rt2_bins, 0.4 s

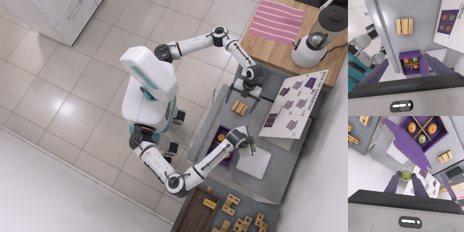R 578 -135 1134, 41 15 -90, -34 94 0, 42. L 494 85 1051, -9 -33 -94, 97 -25 -1, 128. Base. Camera 366 -411 2388, -15 26 -95, 97 22 -9

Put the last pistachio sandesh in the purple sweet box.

0 67 128 127 128 128 84 177 128 128 128 128 128 128 0 128 128 128
